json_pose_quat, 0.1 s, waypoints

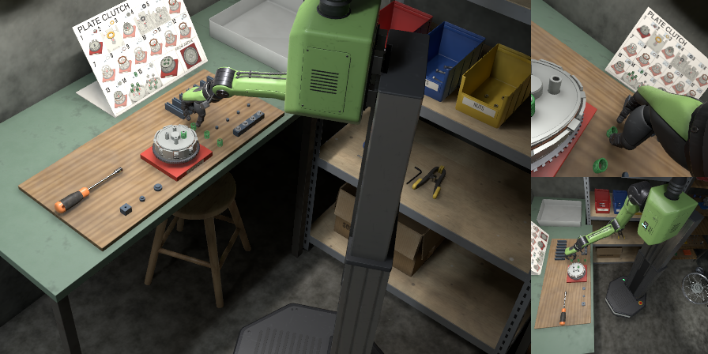R 468 -357 901, 6 -2 -100, 89 -46 6, 13, tips 15 27 125, 15 67 126, 7 43 70, -10 40 65. Base. Camera -66 1304 2317, 13 -71 -69, -98 -21 4
{"arm": {"position": [0.468, -0.357, 0.901], "rotation": [0.025, 0.853, 0.521, 0.018], "gripper": 0.013, "thumb": [0.015, 0.027, 0.125], "index": [0.015, 0.067, 0.126], "middle": [0.007, 0.043, 0.070], "ring": [-0.010, 0.040, 0.065]}, "base": [0.000, 0.000, 0.000]}

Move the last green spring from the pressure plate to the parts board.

{"arm": {"position": [0.467, -0.306, 0.961], "rotation": [-0.012, 0.877, 0.474, 0.083], "gripper": 0.012, "middle": [0.006, 0.043, 0.074]}}
